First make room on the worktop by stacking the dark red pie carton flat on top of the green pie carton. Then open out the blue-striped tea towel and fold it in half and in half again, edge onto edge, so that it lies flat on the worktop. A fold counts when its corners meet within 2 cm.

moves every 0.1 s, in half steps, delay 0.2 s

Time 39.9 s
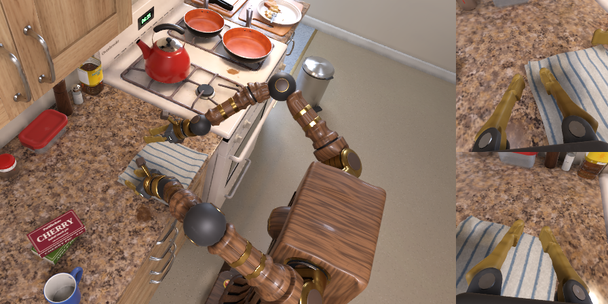C550 R469766476419557515528515595030e581697484 L462766429442562553552478583030e522681346

R477500444512500496500e441536457 L546502477486494500500
R461502409514502488500e413512411 L571504467478492494500
R454504389510502478500e400508382 L587510459474492484500e585456581
R454506385508502472500e402516372 L589514455472490478500e595462584
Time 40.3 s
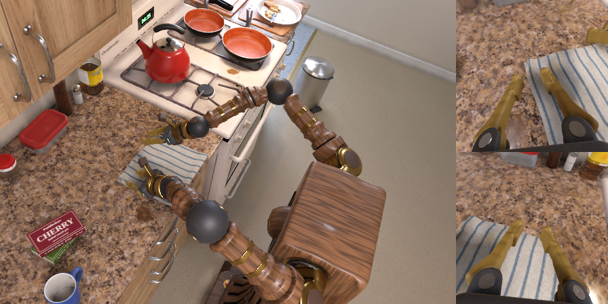C550 R467766473420557517528512595033e581706488 L465766428441564550551481584033e524678347

R458506391504502472500 L583514459474492476500e581474571
R460508397504502474500 L579510467478492478500e547488541
R462512401502502476500 L578512469480494480500e502502506
R466516407502502476500 L576518469480496480500e462516479
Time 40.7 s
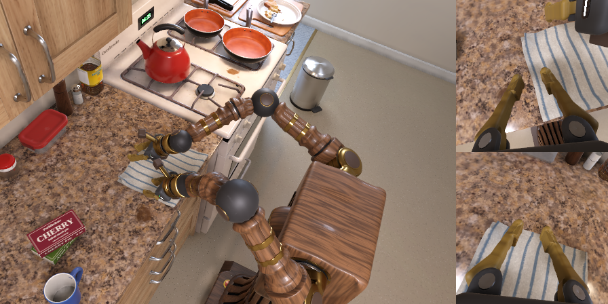C550 R459767456428566521531504595033e566704469 L478767422445575538546489588033e540668356

R479518428502500482500 L558520475484498484500e444524473
R493516454502500488500 L538518483490498488500
R506510480500500496500
R510502492 L514504500
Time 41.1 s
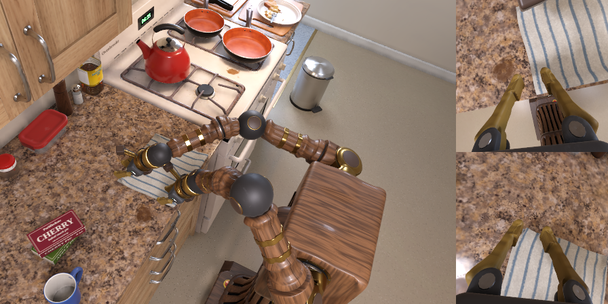C550 R451769439439576523532497595033e556711449 L490769417454585526542495591033e544665357

hold
hold
hold
L504500498
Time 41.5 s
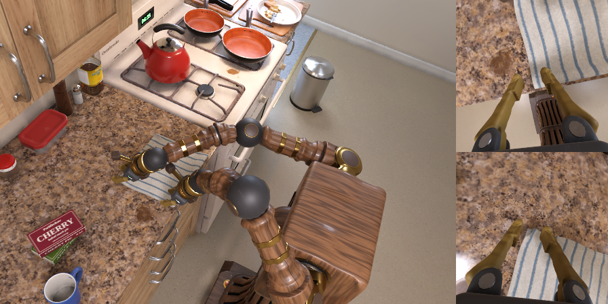C550 R449771435442578523532496595033e555714446 L493771416457587523541497591033e543666356

hold
R510506498502504504500 L504510498500500502500
R510520498502512506500 L504524500502498504500
R512532496502514508500 L506536500e483538540
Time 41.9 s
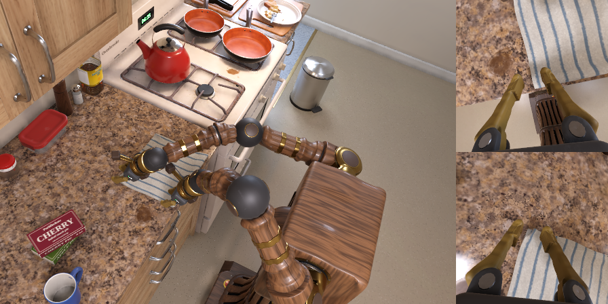C550 R449771435442578523532496595033e555714446 L493771416457587523541497591033e543666356

R512536496502512506500 L506542498502498504500e469542533
R512532498502508504500 L506538496e452544515
R510526498 L506530496e448542505
R512514498 L506520498e454536501
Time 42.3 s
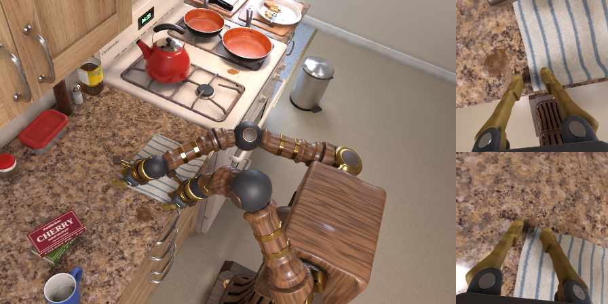C550 R449777435441576528539496592033e555716444 L493777416455586523540497592033e545668362

Le462530501
hold
hold
hold
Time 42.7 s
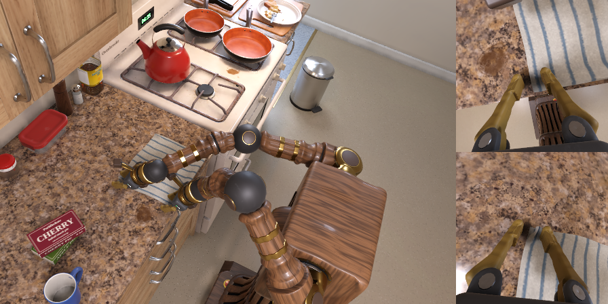C550 R449779435441575529540496591033e554718443 L493779416454586523540497592033e542670362

R512506498500500500467 L506510498500502500467
hold
hold
hold
hold
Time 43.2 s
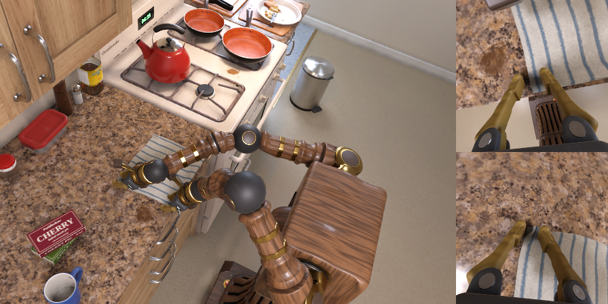C550 R449779435440575530540496591024e554718443 L493779416454586523540497592030e542670362

hold
hold
hold
Le462528495
L502506496e434538471
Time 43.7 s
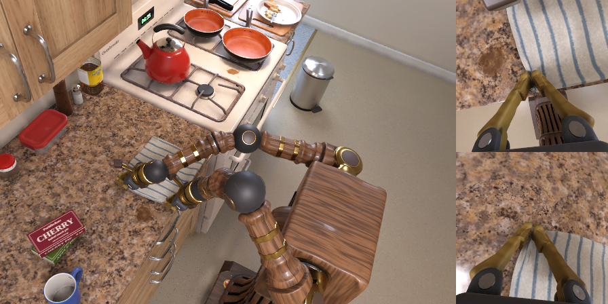C550 R449779435440575530540496591002e554718443 L493780416454586524541496591002e542670362

Le405552448
Le393566436
L502506496e393578434
Le399588438
